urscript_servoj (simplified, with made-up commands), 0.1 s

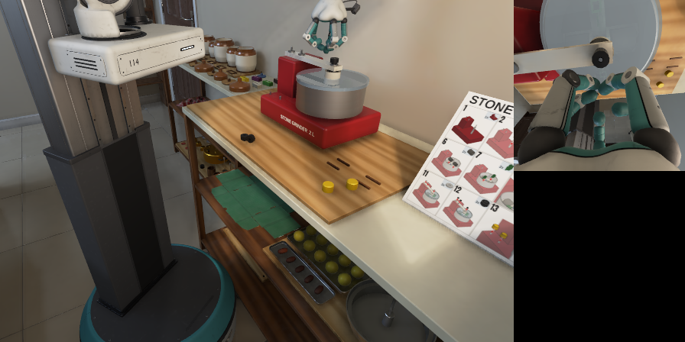R joints -53 38 86 1 57 143, 427 486 1131, -1 0 -100, 0 -100 0, 28, tips 0 -12 142, 10 -3 131, 16 22 109, -16 21 108, -11 -4 132. Torso joints 854. Base. Camera 755 -560 1347, -41 75 -53, 88 48 0
servoj([-0.9191, 0.6635, 1.4931, 0.0095, 0.9869, 2.4896])
rq_move(210)
set_thumb([0.000, -0.012, 0.142])
set_index([0.010, -0.003, 0.131])
set_middle([0.016, 0.022, 0.109])
set_ring([-0.016, 0.021, 0.108])
set_little([-0.011, -0.004, 0.132])
set_torso([0.854])
set_base([0.000, 0.000, 0.0000])

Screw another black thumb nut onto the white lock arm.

rq_move(219)
set_thumb([0.000, 0.005, 0.132])
set_index([0.013, -0.004, 0.136])
set_ring([-0.015, 0.021, 0.108])
set_little([-0.014, -0.004, 0.137])
set_base([0.000, 0.000, 0.0002])
